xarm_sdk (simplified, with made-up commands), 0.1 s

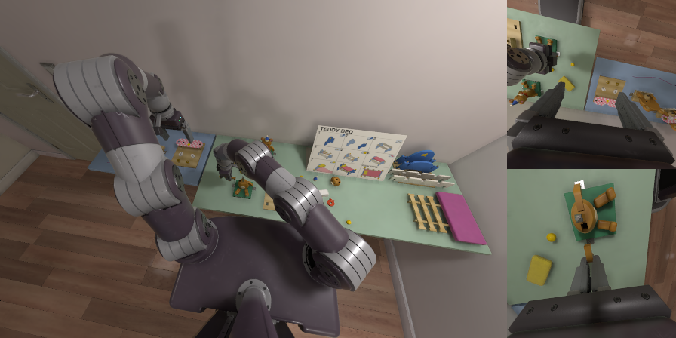R 411 200 105, 0 0 -100, -100 1 0, 9. L 419 376 383, 0 0 -100, 0 100 0, 94. Base. Camera 10 12 909, 50 7 -86, 14 -99 0
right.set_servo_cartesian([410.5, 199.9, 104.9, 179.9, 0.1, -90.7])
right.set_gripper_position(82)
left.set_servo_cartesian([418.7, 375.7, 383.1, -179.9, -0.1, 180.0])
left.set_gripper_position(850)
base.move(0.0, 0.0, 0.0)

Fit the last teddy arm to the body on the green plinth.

right.set_servo_cartesian([410.5, 188.0, 103.8, 179.7, 0.5, -90.7])
right.set_gripper_position(1)
left.set_servo_cartesian([418.7, 375.6, 383.2, -179.9, -0.2, 180.0])
base.move(0.2, 0.2, 0.0)
